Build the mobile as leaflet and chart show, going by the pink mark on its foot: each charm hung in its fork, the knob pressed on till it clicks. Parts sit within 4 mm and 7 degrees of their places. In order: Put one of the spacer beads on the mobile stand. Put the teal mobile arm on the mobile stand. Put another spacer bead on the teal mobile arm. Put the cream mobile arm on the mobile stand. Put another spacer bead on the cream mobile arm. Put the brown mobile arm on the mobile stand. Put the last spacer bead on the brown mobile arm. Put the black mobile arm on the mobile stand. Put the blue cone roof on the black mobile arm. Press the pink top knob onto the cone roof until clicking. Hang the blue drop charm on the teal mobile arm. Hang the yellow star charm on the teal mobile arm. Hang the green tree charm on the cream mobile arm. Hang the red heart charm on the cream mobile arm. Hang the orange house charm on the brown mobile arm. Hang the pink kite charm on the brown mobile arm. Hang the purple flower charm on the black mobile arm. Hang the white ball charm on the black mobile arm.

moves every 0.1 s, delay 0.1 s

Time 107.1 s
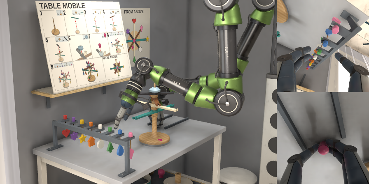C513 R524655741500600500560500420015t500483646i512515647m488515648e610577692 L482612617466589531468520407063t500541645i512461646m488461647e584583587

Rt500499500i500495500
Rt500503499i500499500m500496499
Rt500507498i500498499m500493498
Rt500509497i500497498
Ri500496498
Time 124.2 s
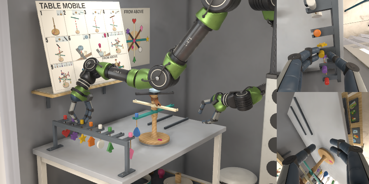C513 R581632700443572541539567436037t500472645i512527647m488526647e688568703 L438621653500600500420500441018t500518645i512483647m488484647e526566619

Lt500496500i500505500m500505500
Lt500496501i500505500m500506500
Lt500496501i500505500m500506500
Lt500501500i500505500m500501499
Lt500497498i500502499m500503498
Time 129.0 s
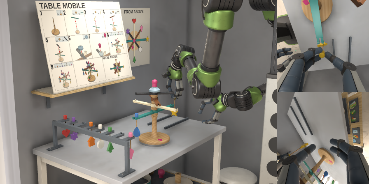C513 R581632701443572540539567436037t500472645i512527647m488526647e688568703 L546610721500600500440500580006t500513645i512491646m488489647e569578624

L500499498
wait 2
L499506495500503500500
L497512491500506500500
L494514487501507500500
L492510486501506500500
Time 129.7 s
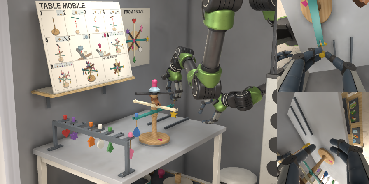C513 R581632701443572540539567436037t500472645i512527647m488526647e688568703 L545613719500600500444501583006t500513645i512491646m488489647e568578623

L491506486
L491503487500502500500
L493503491
L494504494
L496503496
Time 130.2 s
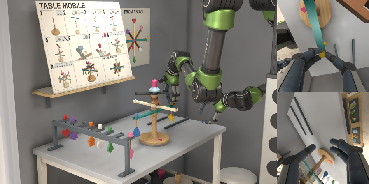C513 R581632701443572540539567436037t500472645i512527647m488526647e688568703 L541616714501600500448500585006t500513645i512491646m488489647e568580617

hold
hold
hold
Lt500497499i500502500m500505498
Lt500499500i500501500m500502500
Lt500501500i500499500m500499500
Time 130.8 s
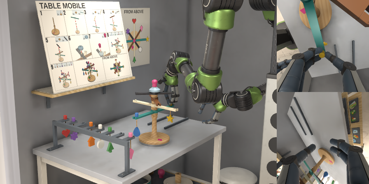C513 R581632701443572540539567436037t500472645i512527647m488526647e688568703 L541616714500600500447500585006t500513645i512490646m488489647e568580616

Lt500502500i500498500m500498500
Lt500503500i500496500m500496500
Lt500504500i500495500m500496500
Lt500509500i500489500m500490500
Lt500507500i500491500m500492499
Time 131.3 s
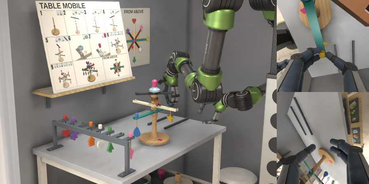C513 R581632701443572540539567436037t500472645i512527647m488526647e688568703 L541616714500600500447500585014t500517645i512486646m488485647e568580617

hold
hold
L500498499
L500489499
L500477499
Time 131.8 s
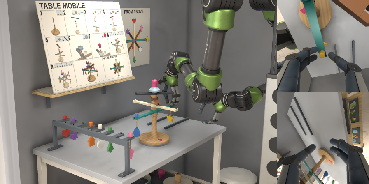C513 R581632701443572540539567436037t500472645i512527647m488526647e688568703 L541616714501600500447500585028t500523645i512478647m488478646e568580617

L499463498501499500500
L497454495501498499500
L491445487501494498500
L484440479502489497500
L477439470504485496500
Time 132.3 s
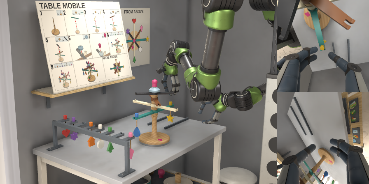C513 R581632701443572540539567436037t500472645i512527647m488526647e688568703 L540601713501600502445499584028t500523645i512478647m488478646e567579620

L472444462504482496500
L468453453504480496500
L465462447504479496500
L462475442503479496500
L461486439502480496500
